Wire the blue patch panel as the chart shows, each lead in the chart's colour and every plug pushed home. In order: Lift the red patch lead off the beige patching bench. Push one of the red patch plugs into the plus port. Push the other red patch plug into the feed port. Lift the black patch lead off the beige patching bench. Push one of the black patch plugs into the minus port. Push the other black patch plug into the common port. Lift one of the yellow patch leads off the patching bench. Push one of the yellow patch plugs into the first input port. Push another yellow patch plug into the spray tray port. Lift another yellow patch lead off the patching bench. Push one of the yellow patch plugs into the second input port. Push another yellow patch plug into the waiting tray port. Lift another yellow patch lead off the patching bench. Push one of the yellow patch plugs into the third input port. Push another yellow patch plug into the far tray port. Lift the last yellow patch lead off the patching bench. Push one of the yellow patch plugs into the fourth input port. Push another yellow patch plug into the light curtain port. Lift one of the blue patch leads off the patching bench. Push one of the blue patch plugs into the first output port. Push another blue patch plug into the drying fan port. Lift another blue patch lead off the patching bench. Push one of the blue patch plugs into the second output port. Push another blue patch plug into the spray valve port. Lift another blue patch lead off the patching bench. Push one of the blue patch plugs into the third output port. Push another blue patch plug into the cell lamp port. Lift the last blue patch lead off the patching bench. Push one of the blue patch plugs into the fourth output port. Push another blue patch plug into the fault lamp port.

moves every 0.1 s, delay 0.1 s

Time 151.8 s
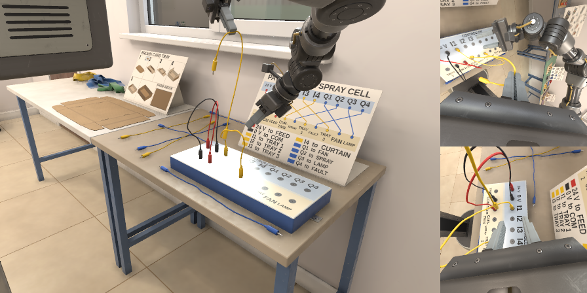C524 R525578464447577536556500583036e550492383 L509515469536570438520429432002e420467511

L499504492
L500502496
hold
hold
hold
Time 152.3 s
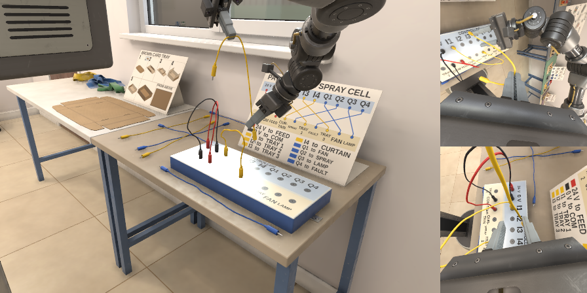C524 R525578464447577536556500583036e550492383 L509518466536570438520429432002e420469511

hold
hold
hold
hold
hold
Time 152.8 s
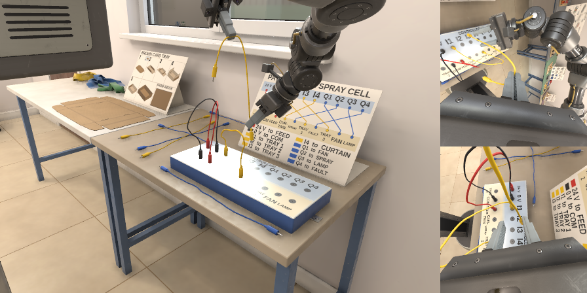C524 R525578464447577536556500583036e550492383 L509518466536570438520429432002e420469511

hold
hold
hold
hold
hold
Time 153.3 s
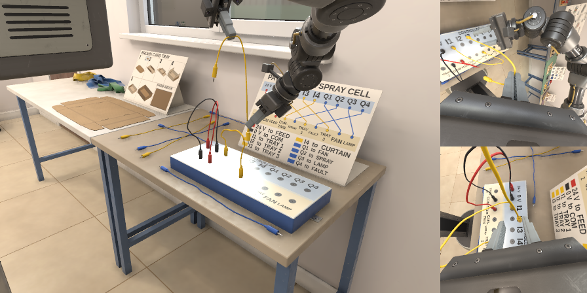C524 R525578464447577536556500583036e550492383 L509518466536570438520429432002e420469511

hold
hold
hold
hold
hold
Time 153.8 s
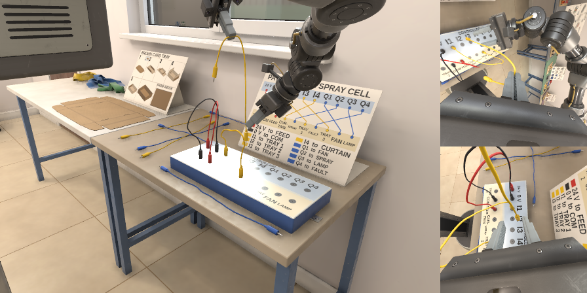C524 R525578464447577536556500583036e550492383 L509518466536570438520429432002e420469511

hold
hold
hold
hold
hold
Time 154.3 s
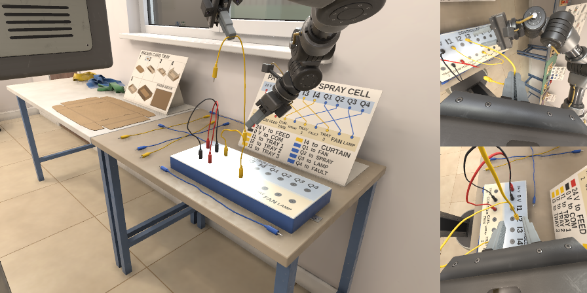C524 R525578464447577536556500583036e550492383 L509518466536570438520429432002e420469511

hold
hold
hold
hold
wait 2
R500502501
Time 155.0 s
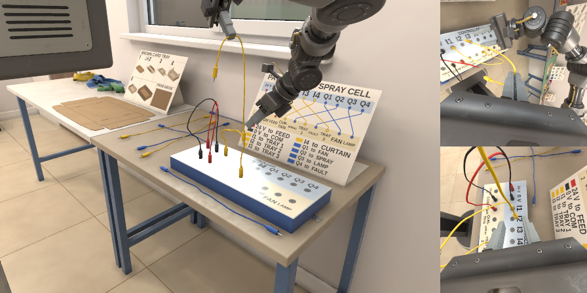C524 R525578464447577536556500583036e550492383 L509518466536570438520429432002e420469511

R499506502500500501500
R497511504
R495514505
R493516507
R492517508
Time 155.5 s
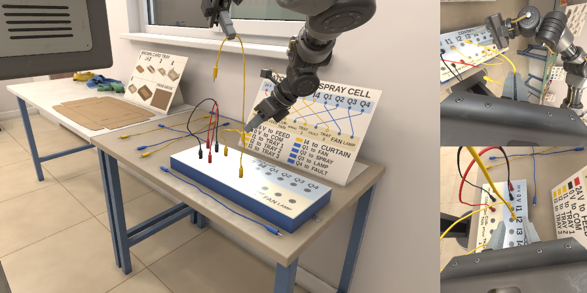C524 R524583466446576536556500583036e548495385 L509518466536570438520429432002e420469511

R490516507
R491513506
R493509505
R496506503
hold
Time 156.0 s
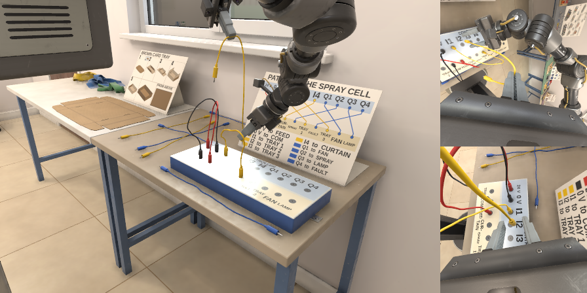C524 R519590469446576536556500583036e543501390 L509518466536570438520429432002e420469511

hold
R499500500
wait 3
R500499500500500501464
hold
R500500500
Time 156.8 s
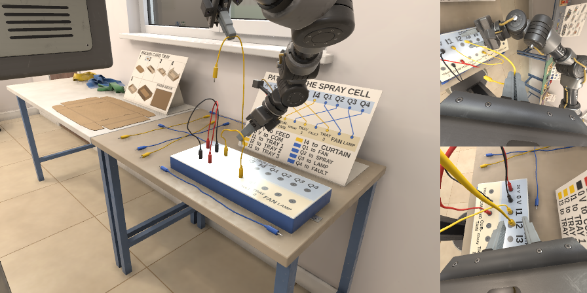C524 R519590469446576536556500583036e543501390 L509518466536570438520429432002e420469511

hold
hold
hold
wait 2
R498501498 L498503499
R496503497500500499500 L495506499
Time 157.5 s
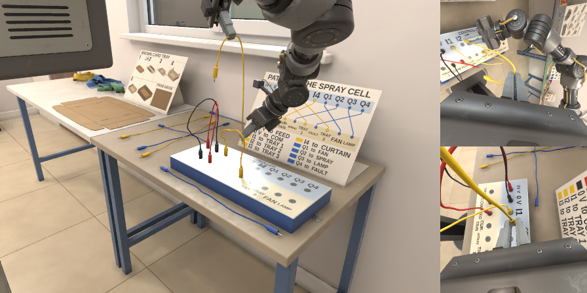C524 R519590469446576536556501583011e543502390 L509518465536570438520429432002e420469511

R493506496 L492512499
R490510495499500498500 L490517499
R490514494 L487522498
R492517495 L485525497
R495518497500500499500 L484526498
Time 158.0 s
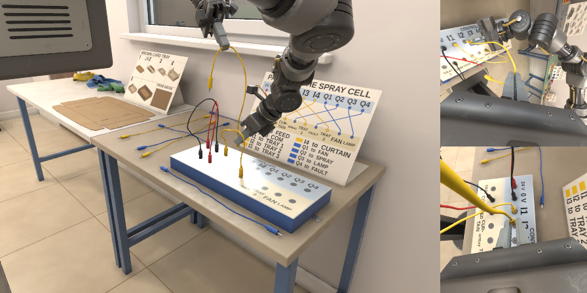C524 R515595467447577535556500583011e543504389 L504526465536570438520429432002e417474513

R497517499 L484526498
R500514500 L486524498
R500512500 L488521498
R500510500 L491515498
R500509500 L494509499
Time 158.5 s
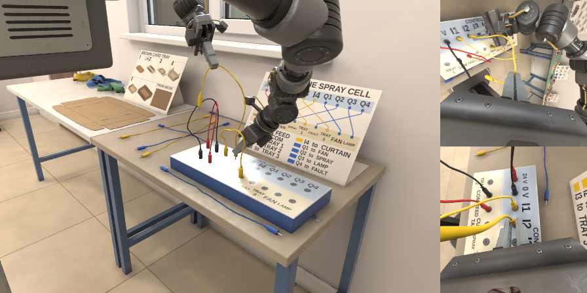C524 R514602467448578535556500583011e540509390 L497538464536570438520429432002e410483516

R500510500 L497504499
R500510500
R500509500
R500508500 L501501501
R500506500
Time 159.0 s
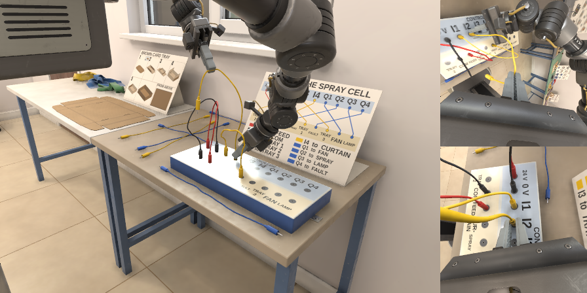C524 R514605467447577536556500583011e538512391 L496539463536570438520429432002e409484516

hold
hold
hold
hold
hold
L501500502
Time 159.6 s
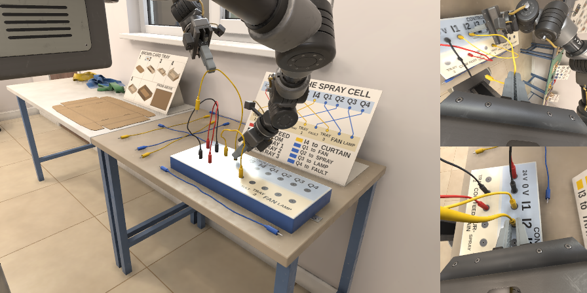C524 R514605467447577536556500583011e538512391 L496539463536570438520429432002e409484516

hold
hold
L501501501
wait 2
R500504500
R500502500499500499515
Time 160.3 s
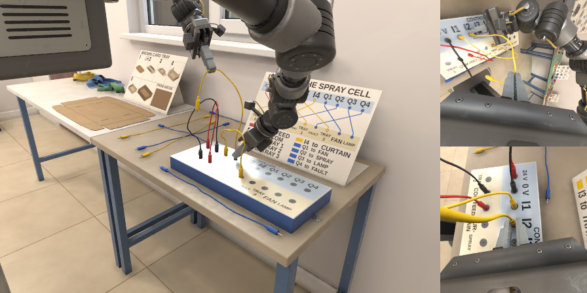C524 R514605467447577536556500583011e538512391 L496539463536570438520429432002e409484516

hold
R500501500
hold
hold
hold
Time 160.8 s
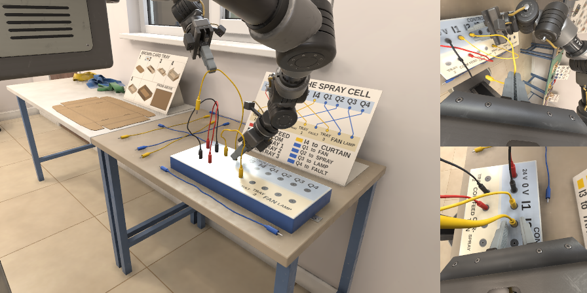C524 R514605467448578535556500583026e538512391 L496540464536570438520429432002e409484516

R500500499
hold
hold
hold
R502496498
R505492496500500500504
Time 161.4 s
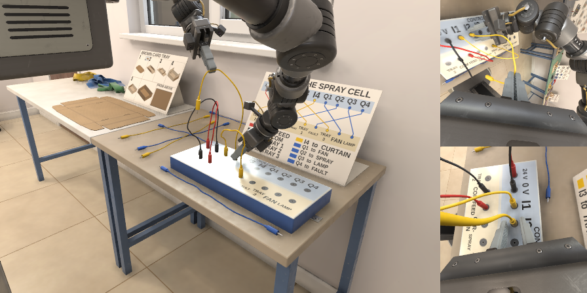C524 R514605466448578535556500583026e538511391 L496540464536570438520429432002e409484516

R510485494
R515479490
R521470486e522474483
R523464484500500500504e523470479
R524459484500501501500e522468475
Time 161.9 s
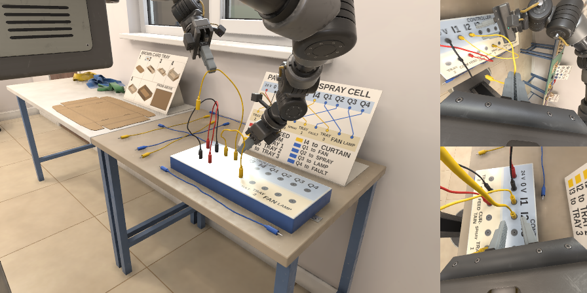C524 R520597462448578535556500583030e545504386 L496540464536570438520429432002e409484516

R524456484500503501500e522468475
R522453486500505500500
R517450488500507500500
R509449491500510501500
R502451493500513501505
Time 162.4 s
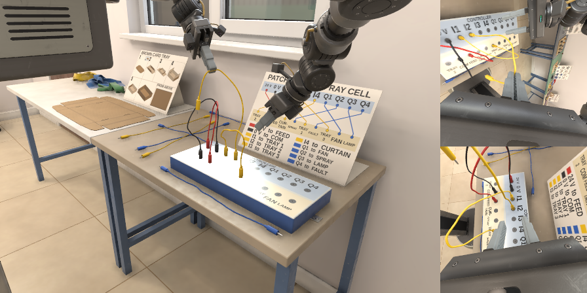C524 R532574455451578539562499579034e556488372 L496540464536570438520429432002e409485516

R490457493500515501500
R479464493500516500500
R467475491500517500497e505491478 L500500500
R459483491501517501500e503497488
R452491490501517501500e501501496
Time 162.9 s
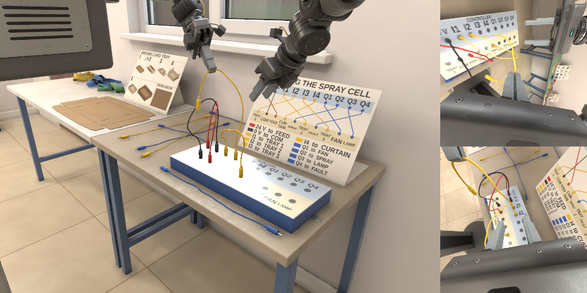C524 R523553451464577552582499557039e561479356 L496539464536570438520429432002e409484516

R450496490500516501500
R449496494500516501500
R450497497500516500500
R455498502501515500500
R462498506501513500500
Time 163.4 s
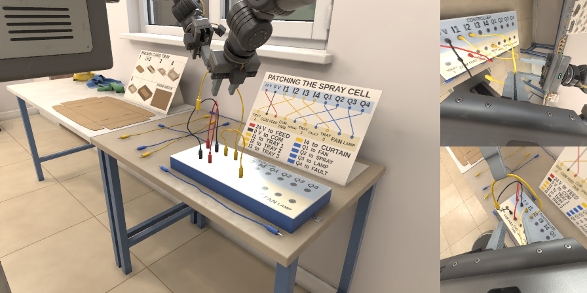C524 R500551447479577560594500533036e559481364 L496539464536570438520429432002e409485516

R473499508500509501500
R483499507500506500500
R492500504
R498500501500501500500
hold
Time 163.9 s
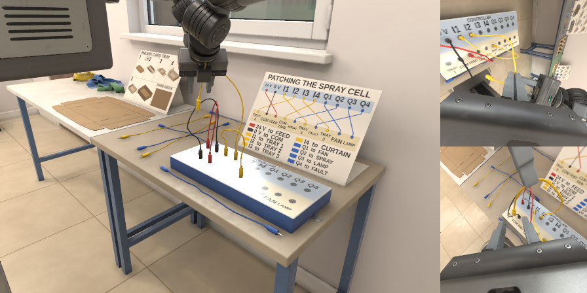C524 R488550450488576563598500519036e552479381 L496540464536570438520429432002e409485516

hold
hold
R500502503499500502500
R500505505498500504500
R500510509498500505500
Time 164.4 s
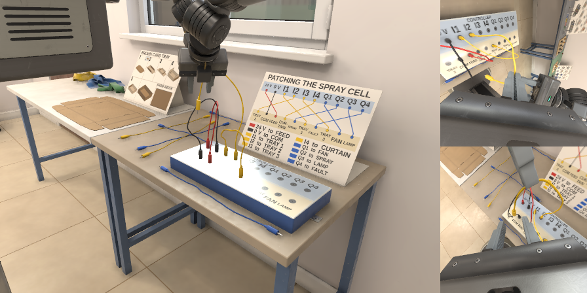C524 R488551451486577563598502519036e552480381 L496540464536570438520429432002e409485516

R500513511498500506500e499511498
R499516514498500506500e498515500
R497518516499500505500e497516503
R496518514499500503500e494518506
R496515512
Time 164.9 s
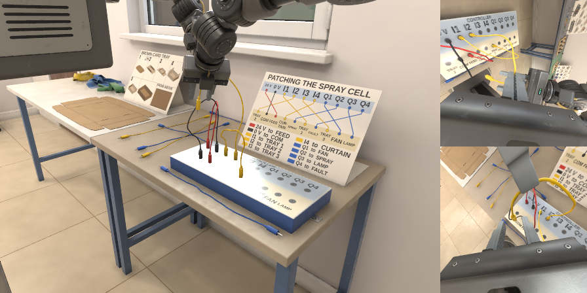C524 R487558458479577560598512518036e551488382 L496540464536570438520429432002e409484516

R497510508
R498507505
hold
hold
hold
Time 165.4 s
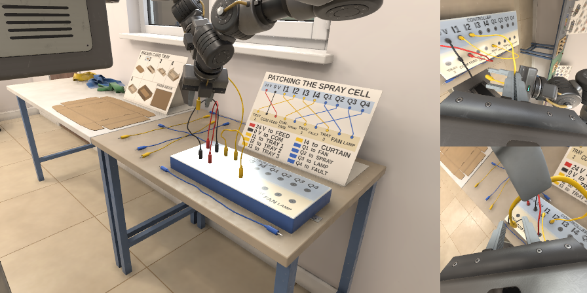C524 R486563461479577560598512518036e550491383 L496540464536570438520429432002e409484516

R500500500500500500464
hold
hold
hold
hold
hold
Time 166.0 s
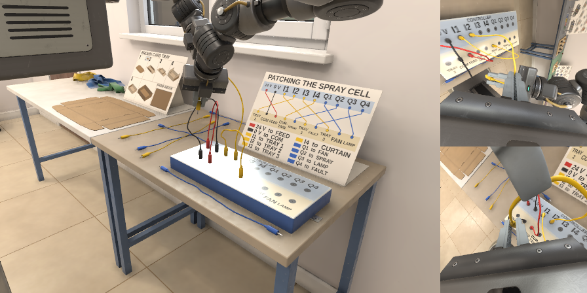C524 R486563461479577560598512518011e550491383 L496540464536570438520429432002e409484516

hold
hold
L500500500500500500528
hold
hold
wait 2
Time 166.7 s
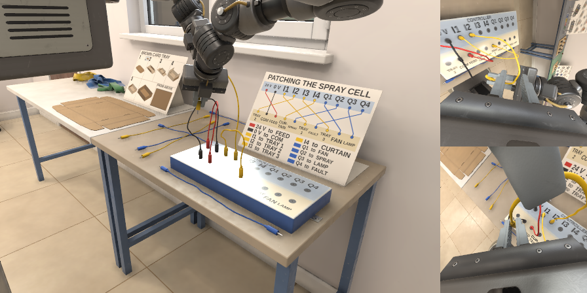C524 R486563461479577560598512518010e550491383 L496540464536570438520429432030e409484516

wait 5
L499499499
hold
L499499499
hold
hold
hold
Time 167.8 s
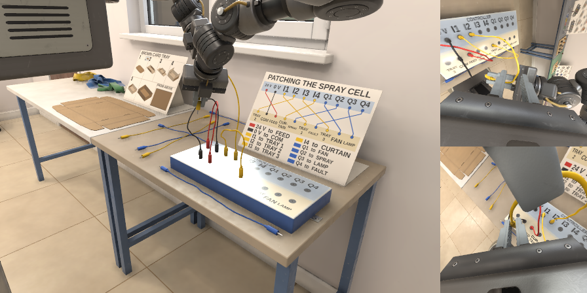C524 R486563461479577560598512518010e550491383 L496539463536570438520429432030e409484516

R495501497 L500499501500498500500
R489503493500501499500 L500498502501496500500
R480507489501503498500 L499496504502492500500
R473513488501504497500 L498494506502489499500
R468522490501505497500e479519525 L497493508502486499500
R468529495501506496500e473526528 L497492509503484499500
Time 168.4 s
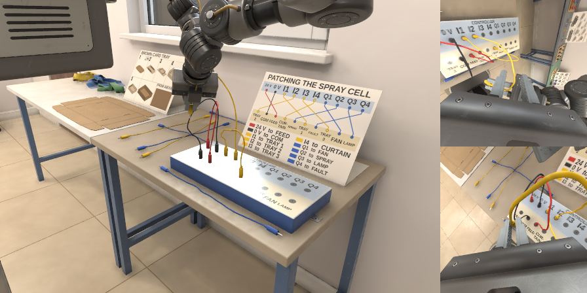C524 R479566457483577561598510515010e547495387 L496538465542571443526431433030e406485517

R473538502501506495500e470535524 L497491509504482500500
R480541510501506496500e470538517 L496491509503482500500
R489541516501506496500e475534511 L496491507503483500500
R498536519501505497500e480525507 L496491507503484500500
R507529522501504498500e488514504 L497492505503486500500
